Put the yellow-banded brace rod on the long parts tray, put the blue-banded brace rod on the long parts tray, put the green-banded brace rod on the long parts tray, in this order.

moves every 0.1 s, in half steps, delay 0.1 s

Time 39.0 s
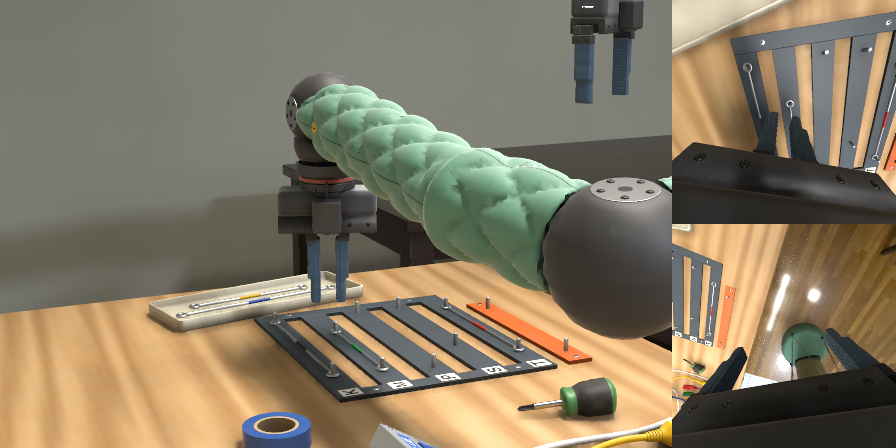C512 R583536601500600500558500582110e668499693 L497589549500600500599500510017e554549437

L537516447500456498500
L528520459500468500500
L520524471498478500500
L511518485
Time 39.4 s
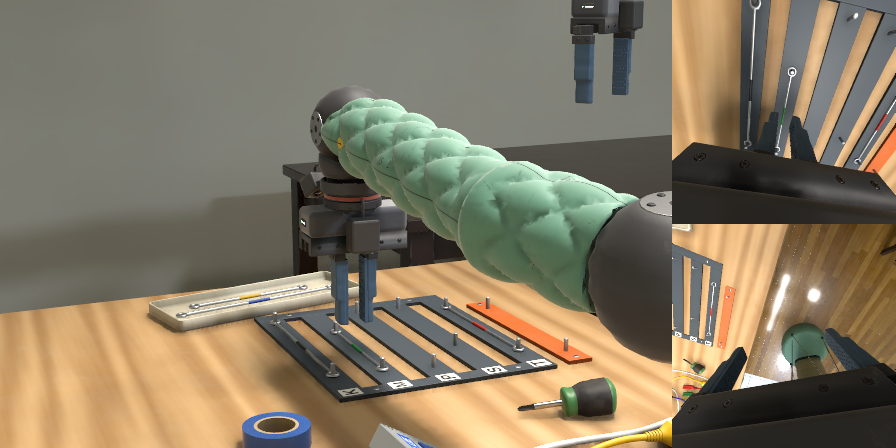C512 R583536601500600500558500582110e668499693 L503593540500600500594500534017e559550428

hold
hold
hold
L504516499502498500500e500500500
L505530497
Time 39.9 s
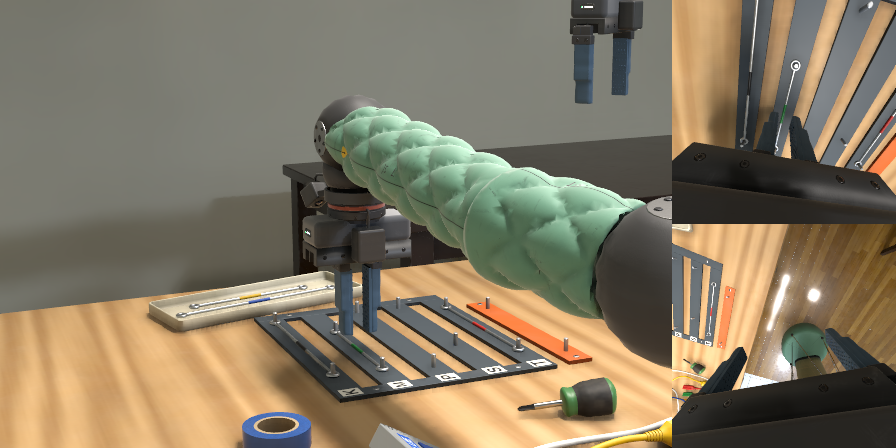C512 R583536601500600500558500582110e668499693 L503594539500600499593500535017e559550427

L505530497502498500500
L504520499
hold
L502502502
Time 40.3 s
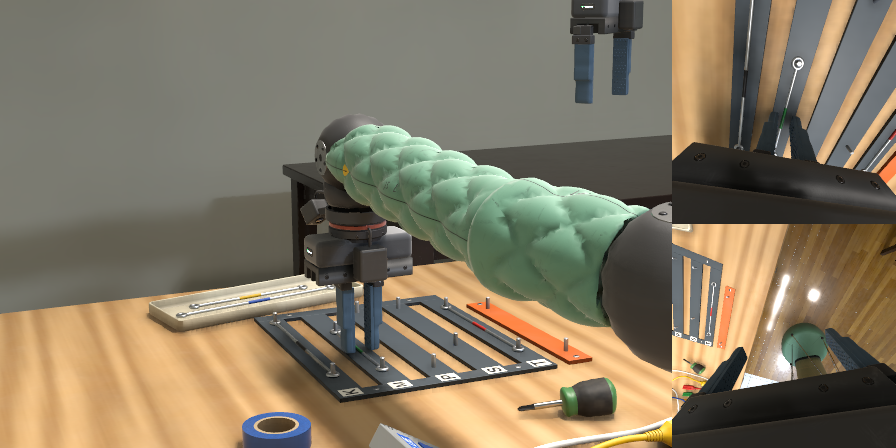C512 R583536601500600500558500582110e668499693 L503599538500600500593499537017e560550426

hold
hold
L502500502500500500482
hold
hold
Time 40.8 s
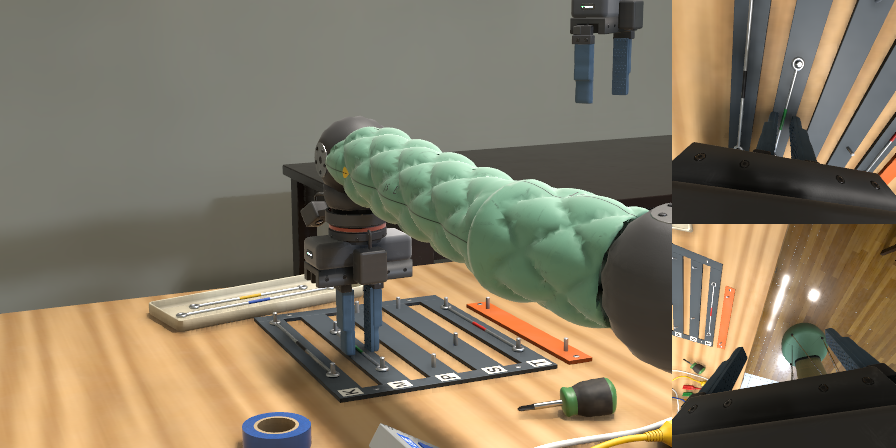C512 R583536601500600500558500582110e668499693 L503599539501600500593499537005e560550426

hold
hold
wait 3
L504490501
L504478501
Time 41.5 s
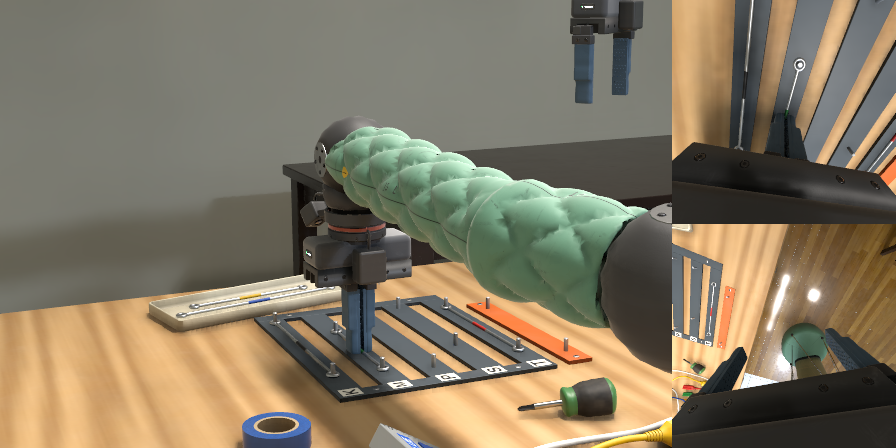C512 R583536601500600500558500582110e668499693 L503599539500600500593500537002e560550426

L504464501
L503458503500502500500
L491458523500518500500
L477464544500536500500
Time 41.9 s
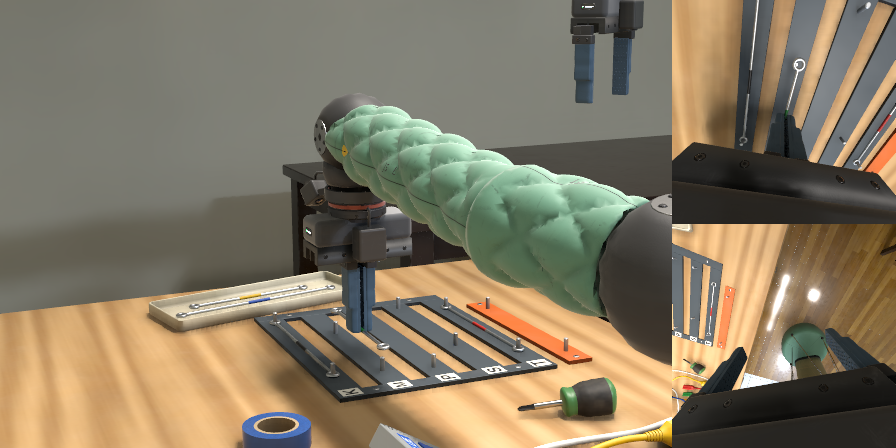C512 R584536601500600500558500582110e668499693 L502591540500600501595499532002e558549428

L466474561500548500500
L463484566500554502500
L463490566500556502500e469496574
L463492564500556502500
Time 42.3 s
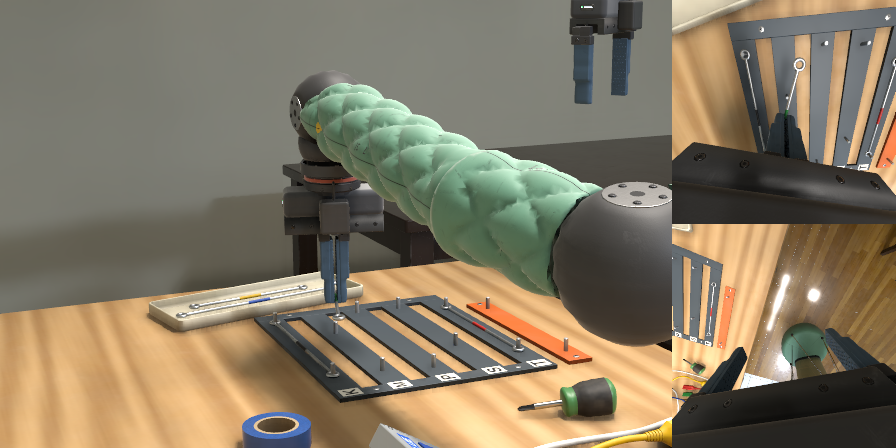C512 R583537601500600500558500582110e668499693 L494587553501600501600499496002e552549442

L461494566500556502500
L461498566500556502500
L463500566498554502500
L463502566500554502500
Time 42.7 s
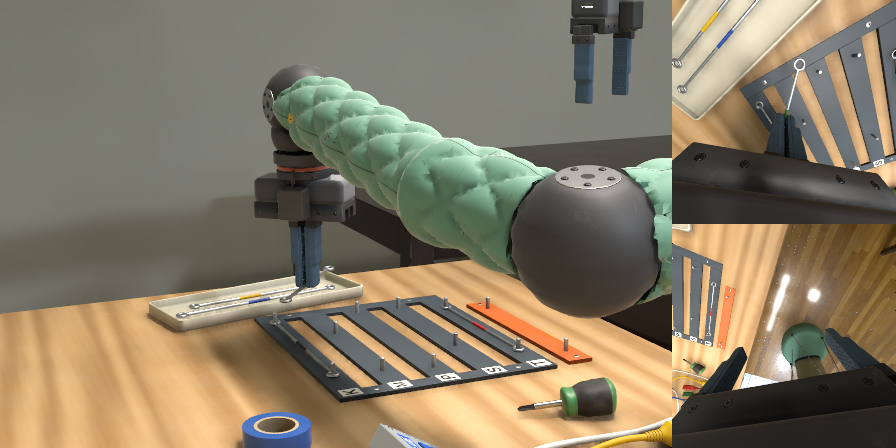C512 R583536601500600500558500582110e668499693 L486587566501600500591499458002e547548457

L464506567500556502500
L463510564500554502500
L466514559500550502500e487496581
L470518552500544502500
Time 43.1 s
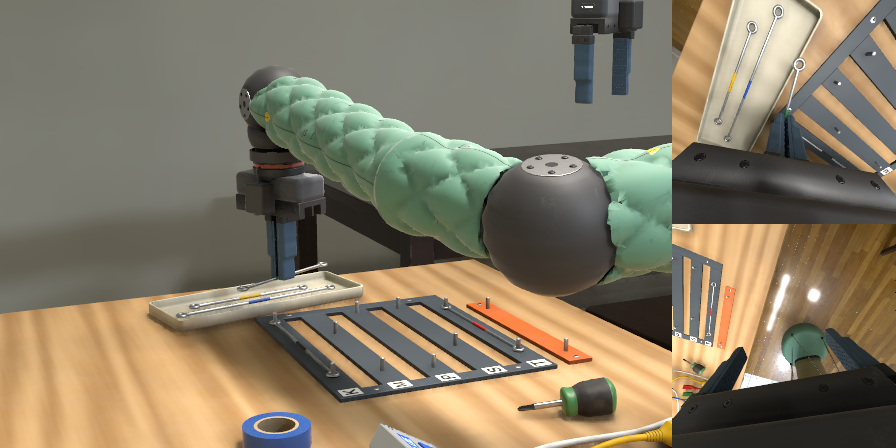C512 R583536601500600500558500582110e668499693 L478589579501600500568499427002e544548473

L480524539500534502500
L489528525500522502500
L494518511
hold
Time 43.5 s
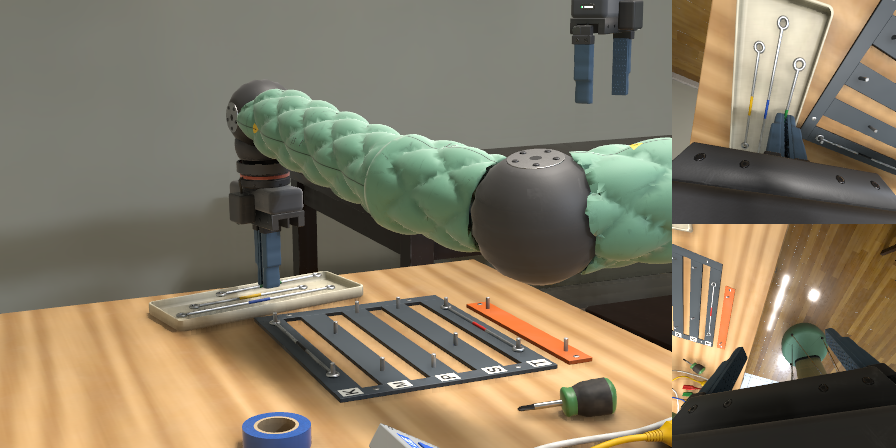C512 R583536601500600500558500582110e668498693 L474594585500600500554500416002e544549480

hold
hold
L500518498
L495534497500502500500
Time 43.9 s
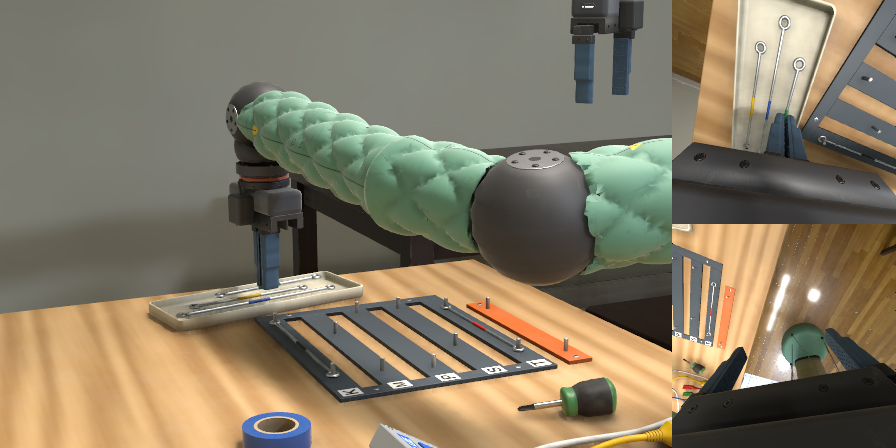C512 R584536601500600500558500582110e668498693 L474594585500600500554500416002e544549480

L497534497
L500520500
hold
hold
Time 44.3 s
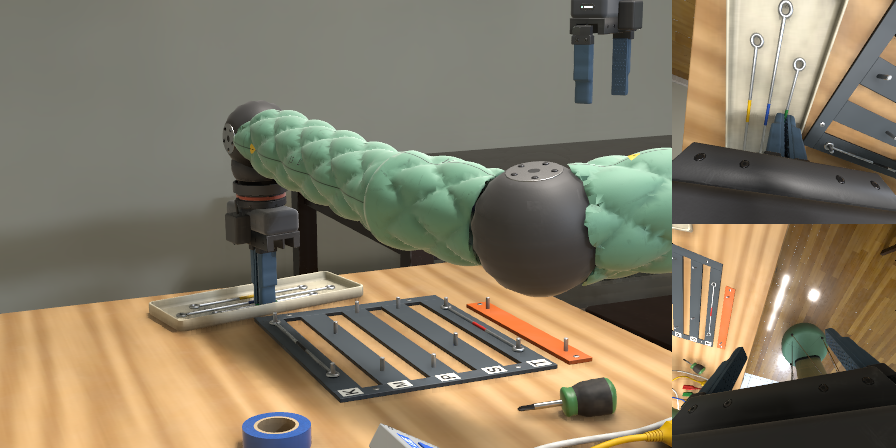C512 R583536601500600500558500582110e668498693 L473599585500600500553500415002e544552480

hold
L502500500500500500515
hold
hold
hold
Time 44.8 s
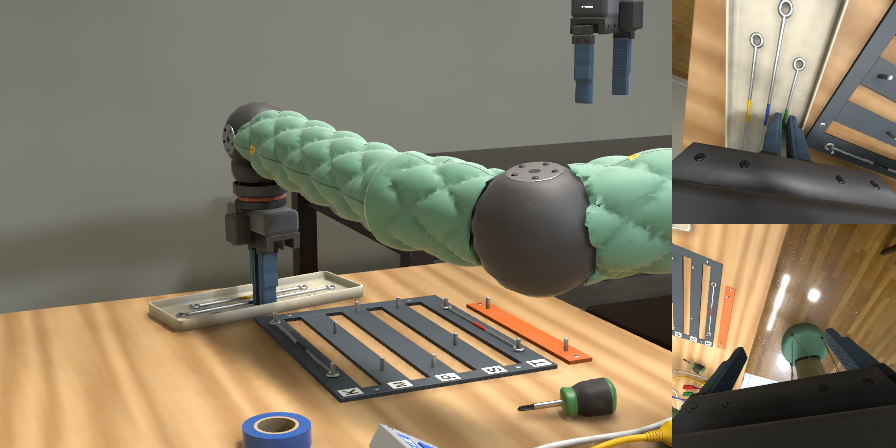C512 R583536601500600500558500582110e668498693 L473599585500600500553500415017e544552480

L504490499
L504474499
L506450501
L512428499e495466507
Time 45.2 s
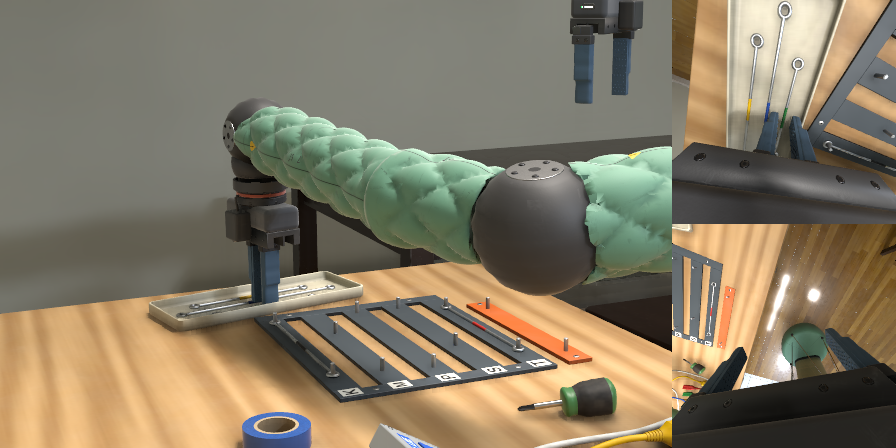C512 R583536601500600500558500582110e668498693 L473596585500600500553500415017e544550480

L522412497
L537402492
L547414492
L547432490
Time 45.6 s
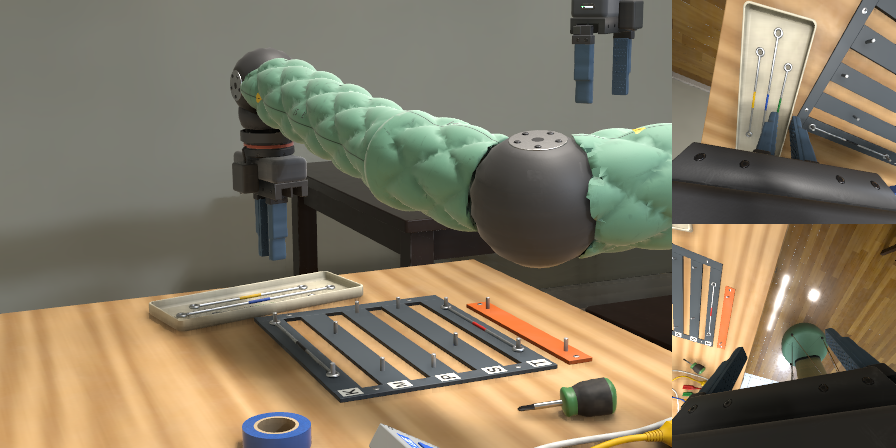C512 R583536601500600500558500582110e668498693 L479578584500600500553500415017e543542476

L537456492
L520482498
L508496500
hold
